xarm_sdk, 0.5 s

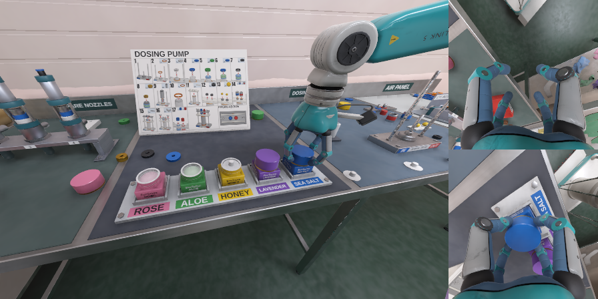R 324 -349 57, 1 0 -100, 6 100 0, 49, tips 0 -31 122, 31 0 123, 0 31 123, -31 0 123. L 334 291 137, 1 0 -100, -100 1 -1, 59, tips 0 36 123, 36 0 123, 0 -36 123, -36 0 123. Base. Head -29 34. Camera 154 -42 273, 72 -39 -57, -48 -88 0
right.set_servo_cartesian([324.0, -348.7, 56.8, -180.0, 0.3, 176.8])
right.set_gripper_position(329)
right.move_thumb(0.0, -31.0, 122.4)
right.move_index(30.8, 0.0, 122.6)
right.move_middle(0.0, 31.2, 122.8)
right.move_ring(-31.4, 0.0, 122.7)
left.set_servo_cartesian([334.5, 291.3, 136.8, -179.5, 0.1, -90.3])
left.set_gripper_position(400)
left.move_thumb(0.0, 36.4, 123.3)
left.move_index(36.2, 0.0, 122.9)
left.move_middle(0.0, -36.3, 123.3)
left.move_ring(-36.4, 0.0, 123.1)
base.move(0.0, 0.0, 0.0)
head.move(-28.6, 34.5)

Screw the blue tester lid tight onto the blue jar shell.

right.set_servo_cartesian([324.5, -349.3, 61.9, -180.0, 0.3, 177.0])
right.set_gripper_position(386)
right.move_thumb(0.0, -35.8, 122.8)
right.move_index(35.9, 0.0, 122.9)
right.move_middle(0.0, 36.0, 123.3)
right.move_ring(-36.7, 0.0, 123.1)
left.set_servo_cartesian([334.5, 291.1, 136.8, -179.4, 0.1, -90.3])
left.set_gripper_position(402)
left.move_thumb(0.0, 36.5, 123.2)
left.move_index(36.0, 0.0, 123.0)
left.move_middle(0.0, -36.6, 123.3)
left.move_ring(-36.3, 0.0, 123.1)
base.move(0.1, 0.0, 0.0)
